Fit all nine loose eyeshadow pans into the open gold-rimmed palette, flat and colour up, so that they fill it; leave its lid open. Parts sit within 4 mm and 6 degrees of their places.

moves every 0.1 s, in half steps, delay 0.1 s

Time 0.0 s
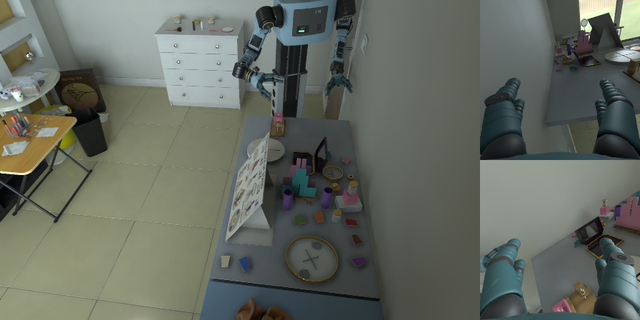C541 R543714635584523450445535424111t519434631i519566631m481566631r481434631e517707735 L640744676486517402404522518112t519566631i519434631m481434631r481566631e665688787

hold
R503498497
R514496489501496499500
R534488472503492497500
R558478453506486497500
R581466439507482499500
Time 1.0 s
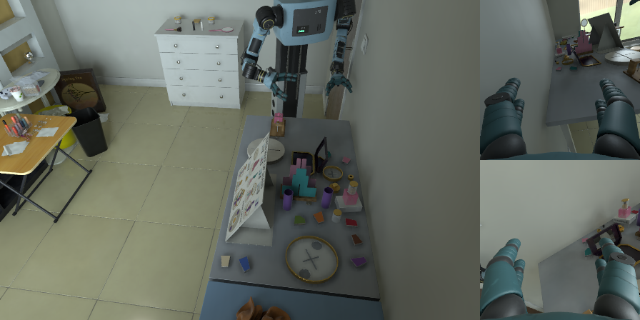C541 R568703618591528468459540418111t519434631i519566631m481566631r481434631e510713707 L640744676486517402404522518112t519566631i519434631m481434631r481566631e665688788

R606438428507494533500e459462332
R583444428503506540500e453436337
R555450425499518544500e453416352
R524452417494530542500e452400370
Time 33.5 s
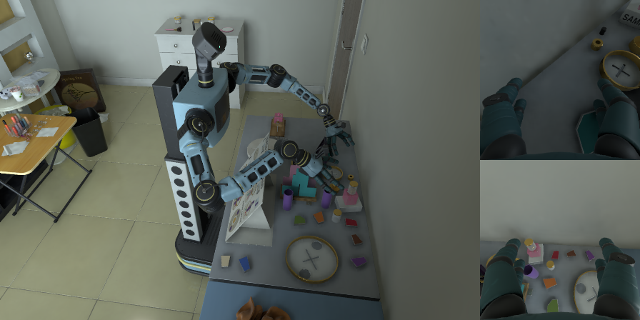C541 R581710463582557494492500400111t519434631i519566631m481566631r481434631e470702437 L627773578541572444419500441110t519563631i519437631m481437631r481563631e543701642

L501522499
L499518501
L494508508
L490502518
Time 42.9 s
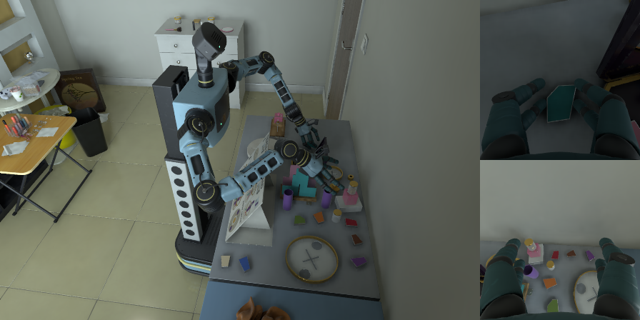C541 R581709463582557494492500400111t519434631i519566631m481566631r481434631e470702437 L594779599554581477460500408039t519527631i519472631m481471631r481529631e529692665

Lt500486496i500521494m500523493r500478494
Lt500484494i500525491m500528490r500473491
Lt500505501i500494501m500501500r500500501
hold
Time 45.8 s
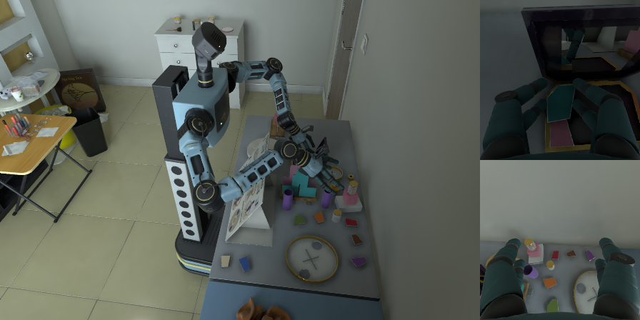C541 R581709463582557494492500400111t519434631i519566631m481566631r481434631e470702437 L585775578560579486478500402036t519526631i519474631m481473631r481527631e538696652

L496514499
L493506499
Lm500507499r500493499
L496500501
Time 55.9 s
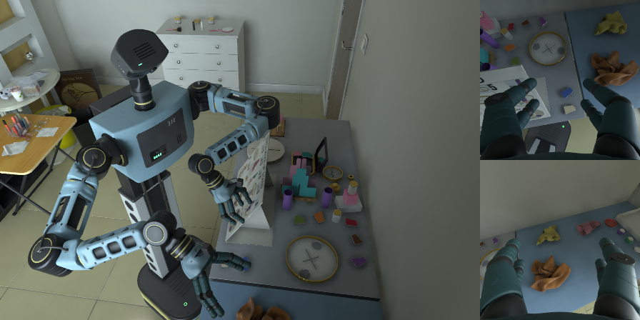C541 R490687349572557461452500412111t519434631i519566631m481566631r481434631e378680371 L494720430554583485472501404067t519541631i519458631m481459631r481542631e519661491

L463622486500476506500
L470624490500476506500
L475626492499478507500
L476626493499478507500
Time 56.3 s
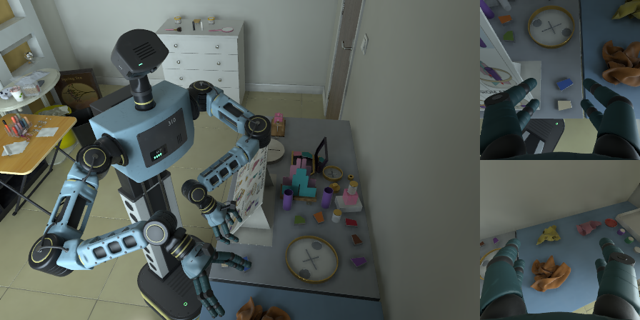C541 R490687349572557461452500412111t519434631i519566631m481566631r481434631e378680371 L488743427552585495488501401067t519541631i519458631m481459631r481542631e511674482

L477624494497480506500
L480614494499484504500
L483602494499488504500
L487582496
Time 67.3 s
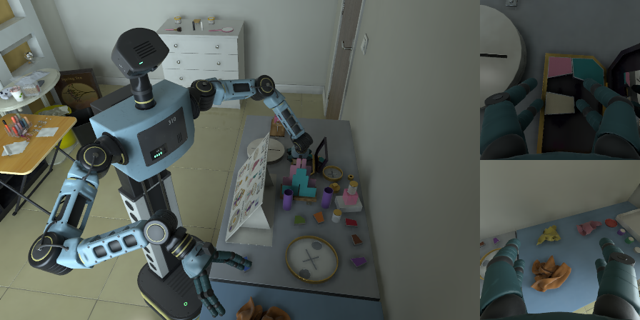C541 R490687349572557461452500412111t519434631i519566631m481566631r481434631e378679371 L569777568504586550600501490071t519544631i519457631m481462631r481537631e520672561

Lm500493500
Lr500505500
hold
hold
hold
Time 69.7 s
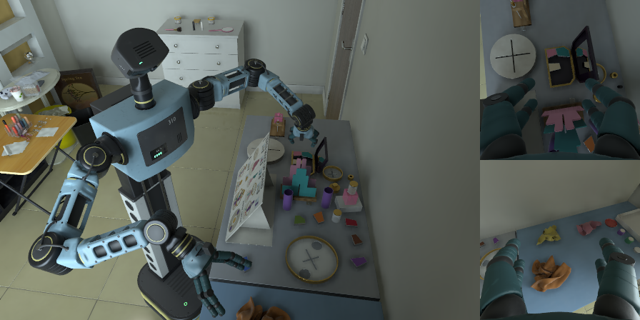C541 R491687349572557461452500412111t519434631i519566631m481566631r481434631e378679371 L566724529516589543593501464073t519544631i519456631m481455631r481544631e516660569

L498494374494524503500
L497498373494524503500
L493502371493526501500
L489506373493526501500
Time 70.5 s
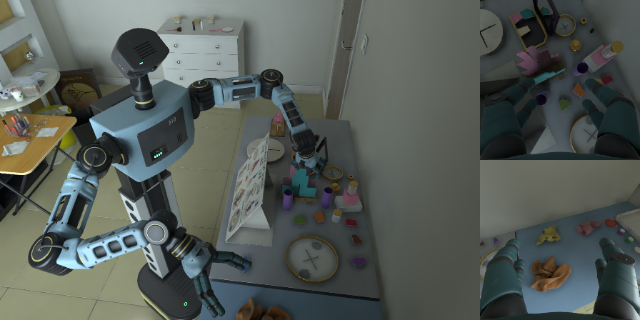C541 R490687349572557461452500412111t519434631i519566631m481566631r481434631e378679371 L564725485524592532578501438073t519544631i519456631m481456631r481544631e529659538

L467520380494526503500e506504404
L463520381494526503500
L457524381494526503500
L455526384494524503500
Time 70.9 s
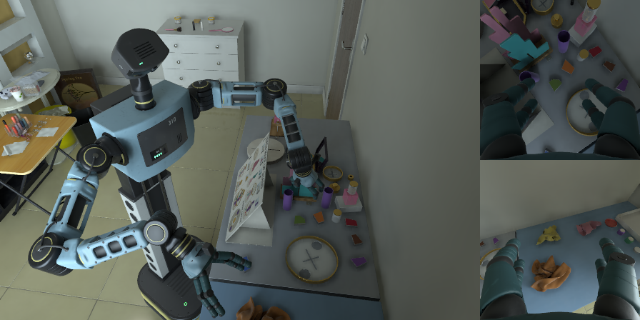C541 R490687349572557461452500412111t519434631i519566631m481566631r481434631e378679371 L559729463527593525567501426073t519544631i519456631m481456631r481544631e530660520

L449530387494524503500
L445530391494522503500
L440534395496522504500
L438538398496520504500
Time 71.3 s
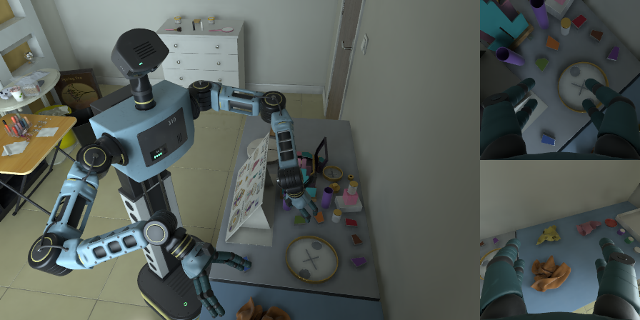C541 R490687349572557461452500412111t519434631i519566631m481566631r481434631e378679371 L550734442528594519556500417073t519544631i519456631m481456631r481544631e525664503

L432544404496520504500
L426548410496518501500
L421554421496514501500
L415562435
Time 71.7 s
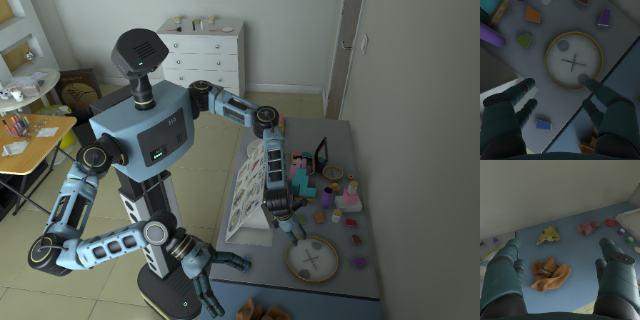C541 R490687349572557461452500412111t519434631i519566631m481566631r481434631e378679371 L537743423528595515546501411073t519544631i519456631m481456631r481544631e516670488

L409570458497504500500
L407576480
L407580509
L411578527
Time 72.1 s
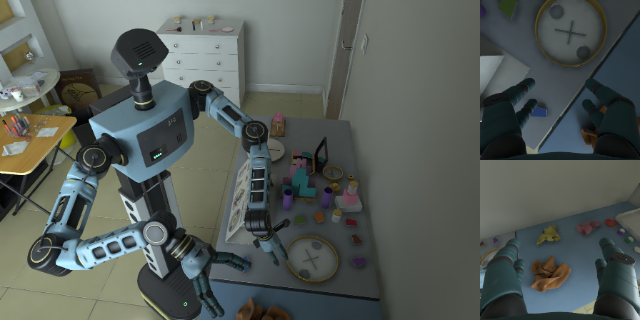C541 R490687349572557461452500412111t519434631i519566631m481566631r481434631e378679371 L519757416528595513543500410073t519544631i519456631m481456631r481544631e508678481

L418572537
L429564534
L442552530
L455540523
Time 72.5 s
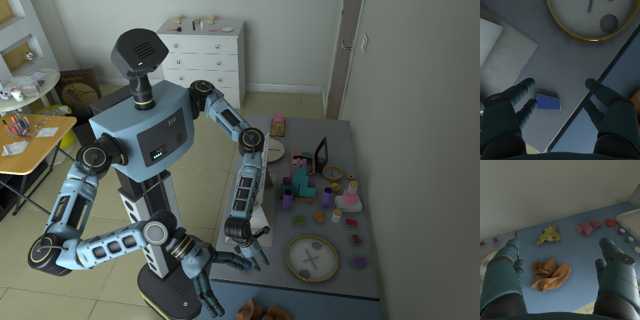C541 R490687349572557461452500412111t519434631i519566631m481566631r481434631e378679371 L506769421528595513543499410073t519544631i519456631m481456631r481544631e506684482

L473522516
hold
hold
L500500503
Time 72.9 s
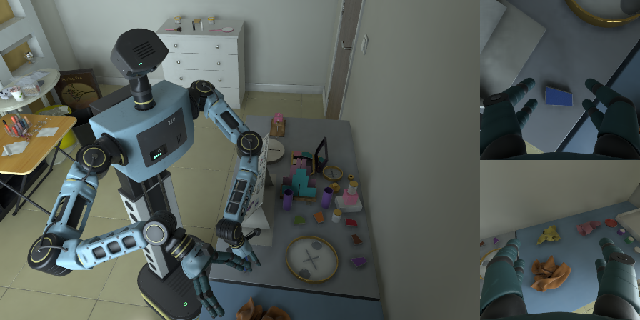C541 R490687349572557461452500412111t519434631i519566631m481566631r481434631e378679371 L502773423528595513543500410073t519544631i519456631m481456631r481544631e505686482

hold
L500504503t500493500i500507500m500507500r500493500
L501522504t500496500m500506500
L501538504t500483498i500525497m500525497r500475497
L501540504501502499500t500495500i500505500m500505500r500495500
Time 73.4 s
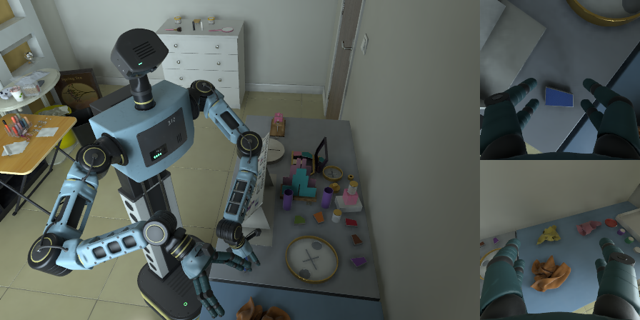C541 R490687349572557461452500412111t519434631i519566631m481566631r481434631e378679371 L502776423528595513544500410056t519537631i519465631m481464631r481535631e504688482

L500528503i500502500m500502500r500498500
L500514503500500500500t500501501
Lr500502501
Lt500499500
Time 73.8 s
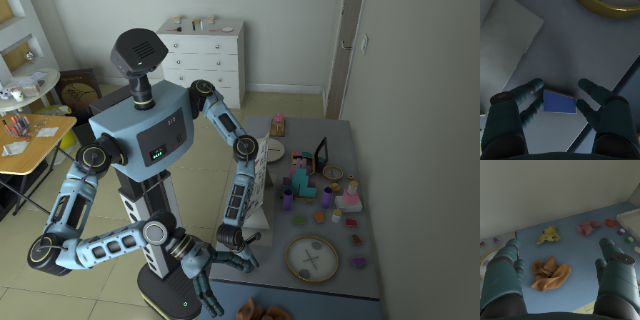C541 R490687349572557461452500412111t519434631i519566631m481566631r481434631e378679371 L502780423528595514543500410050t519534631i519468631m481465631r481535631e501690481

L500500503r500499500
Lm500502500r500499500
Lr500498500
Lm500503500
hold
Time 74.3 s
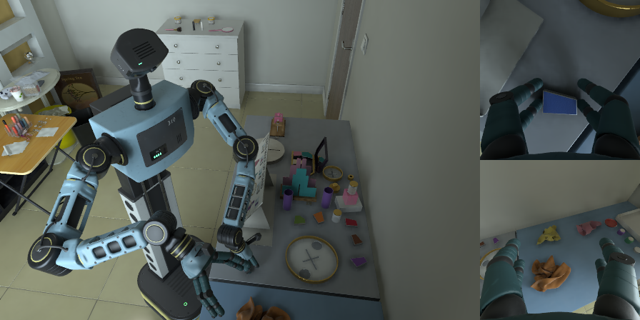C541 R490687349572557461452500412111t519434631i519566631m481566631r481434631e378679371 L502780423528595514543500410050t519533631i519467631m481465631r481535631e501690481

L500498503r500497500
L503494503m500504500
L510484499
L520470491r500497500
L531454486500498500500m500504499r500496500
L542440480500496500500
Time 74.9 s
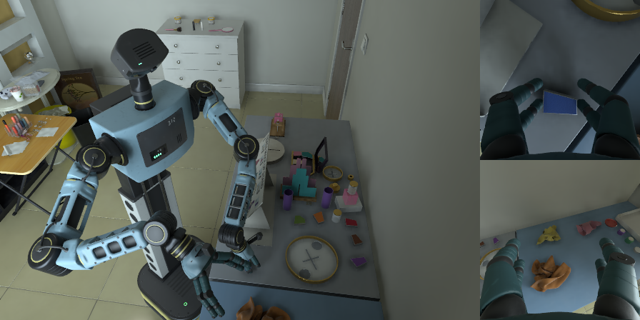C541 R490687349572557461452500412111t519434631i519566631m481566631r481434631e378679371 L505776422528595514543500410050t519533631i519467631m481466631r481535631e503687481

L552426476500492500500m500504499
L562414472500488500500r500495500
L568406472500486500500
L571402477500484500500
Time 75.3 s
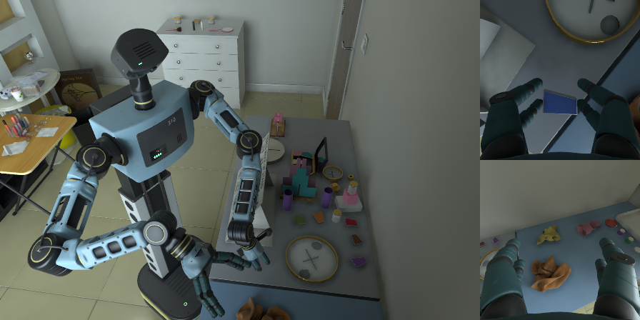C541 R490687349572557461452500412111t519434631i519566631m481566631r481434631e378679371 L514763417527595515548501412050t519533631i519467631m481466631r481535632e505680479

L574400491499482499500m500505500r500495499
L575402513499482499500
L575410538500482500500r500494499
L572418561500482500500
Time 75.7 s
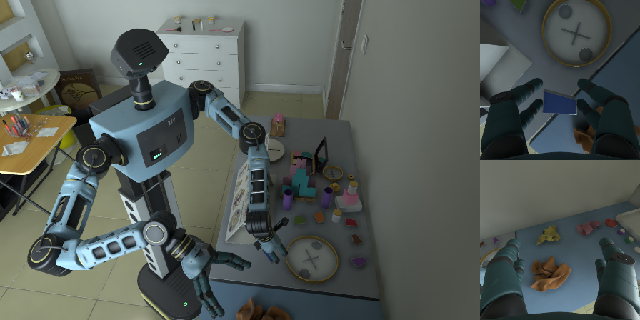C541 R490687349572557461452500412111t519434631i519566631m481566631r481434631e378679371 L528746416525595518558500418050t519533631i519467631m481466631r481534631e511672482

L568430582501480499500m500506499
L561442598501478499500
L552454609500478500500
L547462614501478501500r500494499
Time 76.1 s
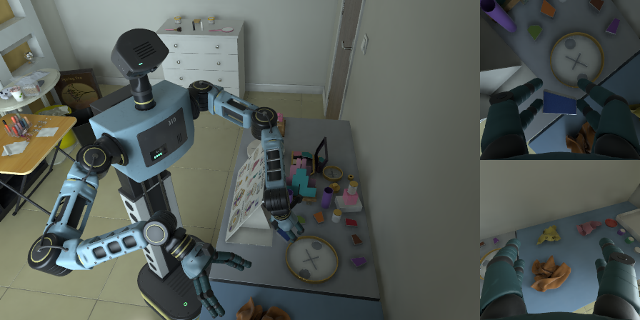C541 R490687349572557461452500412111t519434631i519566631m481566631r481434631e378679371 L540733430523595520567499426050t519533631i519467631m481466631r481534631e523665497

L545468619501478501500m500506499
L544472620501478501500
L543476622501478501500m500507499
L543478622503476500500
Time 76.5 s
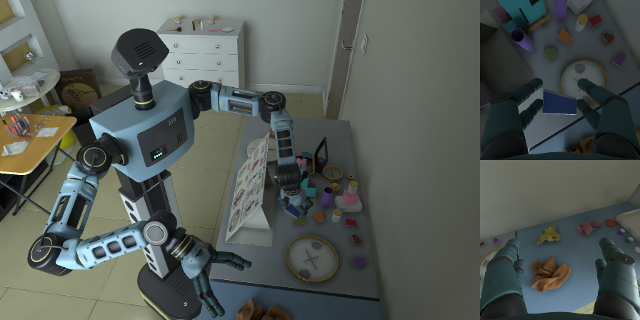C541 R490687349572557461452500412111t519434631i519566631m481566631r481434631e378679371 L548727451520595523577499436050t519533631i519467631m481466631r481534631e529662517

L544482620503476500500r500493499
L545484619501476501500
L547486620501478501500e497486591
L550488620500478500500
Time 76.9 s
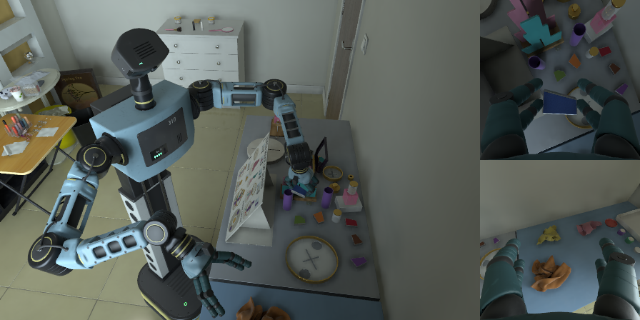C541 R490687349572557461452500412111t519434631i519566631m481566631r481434631e378679371 L556724473516595526585500448050t519533631i519467631m481466631r481534631e530660535

L551488619501478499500
L552490617501478499500
L552494614503478500500m500508499
L552496614501478501500m500508500r500492499
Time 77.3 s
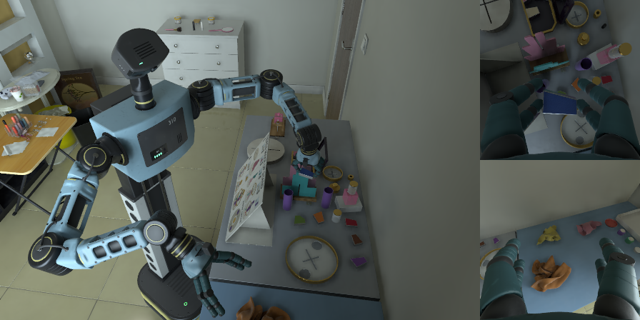C541 R490687349572557461452500412111t519434631i519566631m481566631r481434631e378679371 L566722494512595528592500460050t519533631i519467631m481466631r481534631e526659550

L552500614501480501500
L552504614501480499500
L548514616501480499500m500508499
L543524616501482499500
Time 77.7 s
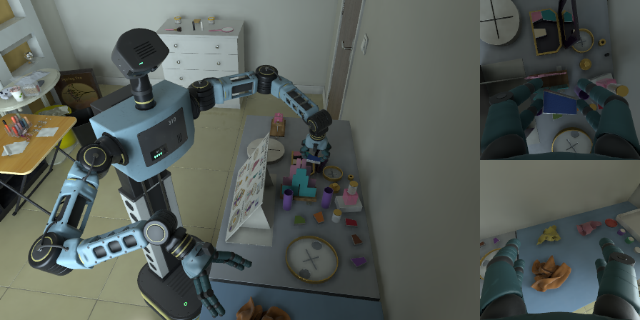C541 R490687349572557461452500412111t519434631i519566631m481566631r481434631e378679371 L576723515508595529596500472050t519533631i519467631m481466632r481534631e523660559

L534540613501484499500
L521556606501484499500
L504574595501484499500
L489590579500486497500r500491499
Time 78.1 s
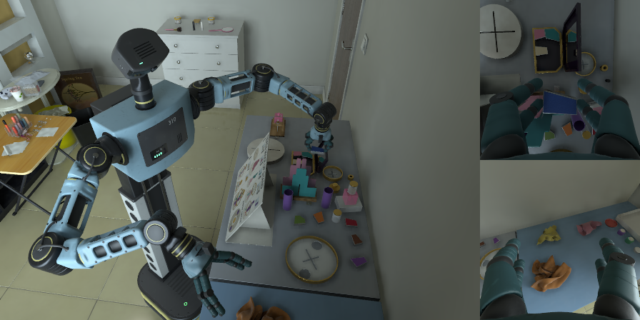C541 R490687349572557461452500412111t519434631i519566631m481566631r481434631e378679371 L582731535505595530599501483050t519533631i519467631m481466632r481534631e519662565

L473600561500490497500m500509498
L460606545499492499500
L453610535500496500500
L452608528
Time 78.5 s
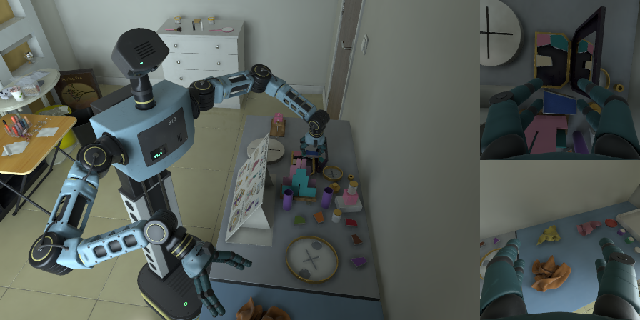C541 R490687349572557461452500412111t519434631i519566631m481566631r481434631e378679371 L577750546503595530599500490050t519533631i519467631m481467631r481534631e517665568

L455598526e504514493
L460586523
L467568518
L473552513
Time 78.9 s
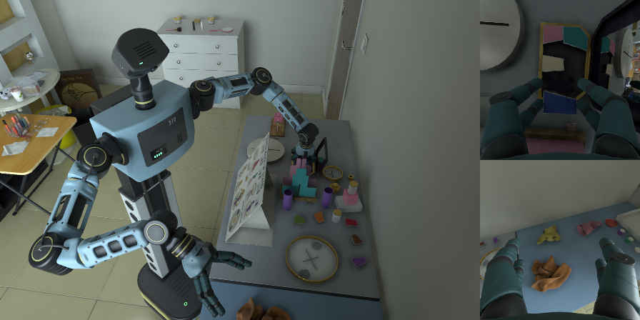C541 R491687349572557461452500412111t519434631i519566631m481566631r481434631e378679371 L569769551503595531599500490050t519533631i519467631m481467631r481534631e517668566

L484530507r500490498
hold
L496500501
Lr500490499
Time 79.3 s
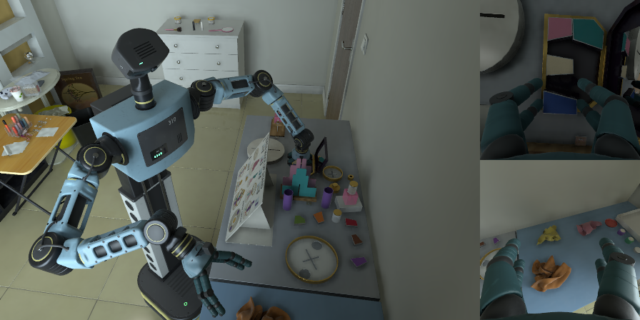C541 R490687349572557461452500412111t519434631i519566631m481566631r481434631e378679371 L567774552503595531599500490050t519533631i519467631m481466631r481533631e518669566

hold
hold
L500504500503500500500
L500510500m500510499
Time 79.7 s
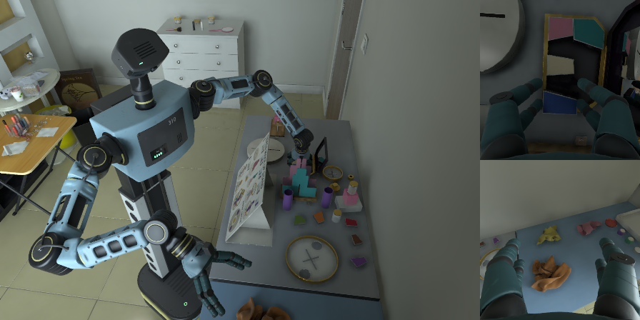C541 R490687349572557461452500412111t519434631i519566631m481566631r481434631e378679371 L567774552503595531599500490050t519533631i519467631m481466631r481533631e518669566

L499518499504500499500
L499520499
L499514499
L497506500
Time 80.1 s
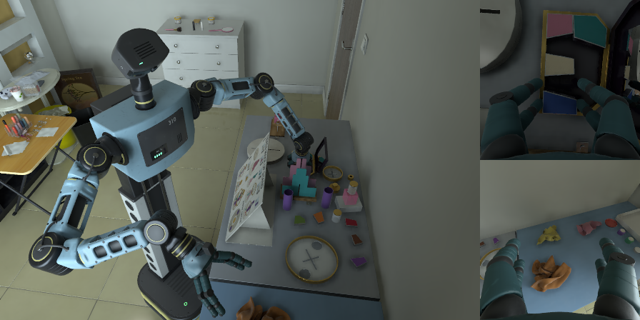C541 R491687349572557461452500412111t519434631i519566631m481566631r481434631e378679371 L568777552503594533599500490050t519533631i519467631m481466631r481533631e519671563

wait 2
Lm500511498
Lt500506500i500494500m500504499r500496499
Lt500509500i500491500m500500499r500500499
Lm500499500r500501500
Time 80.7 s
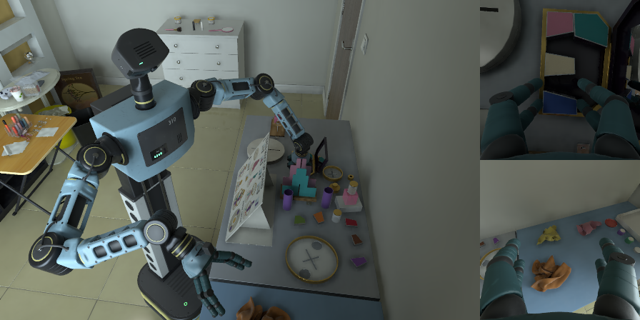C541 R490687349572557461452500412111t519434631i519566631m481566631r481434631e378679371 L568777552503594533599500490055t519536631i519465631m481466631r481534631e519671563

Lm500498500r500502500
Lm500497500r500503500
Lm500496500r500505500
Lm500495500r500506500
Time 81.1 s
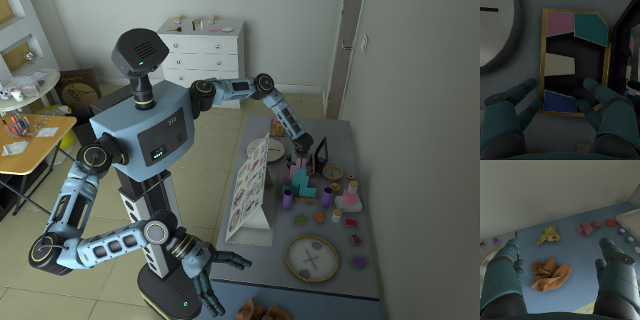C541 R490687349572557461452500412111t519434631i519566631m481566631r481434631e378679371 L568777552503594533599500490067t519542631i519459631m481463631r481537631e519671563

Lm500496500
Lm500497500
hold
hold
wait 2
